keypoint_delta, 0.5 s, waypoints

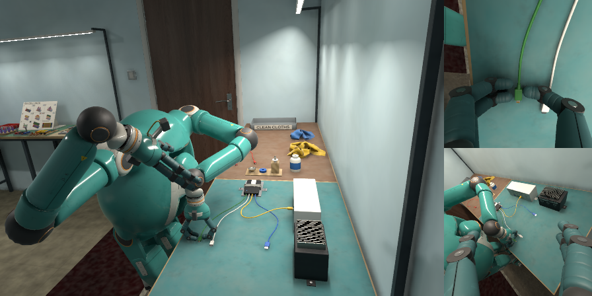R -124 263 688, 55 61 57, 46 35 -82, 126, tips 0 -75 146, 12 74 147, -12 74 147. L -122 632 896, 1 100 0, 99 -1 -14, 14, tips 0 16 129, 12 -15 130, -12 -16 130. Base. Camera 631, -2 31 95, 100 7 0

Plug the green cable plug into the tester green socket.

R500500500 L502503500494500500507500498t500500501i500508501m500502501 B500500500
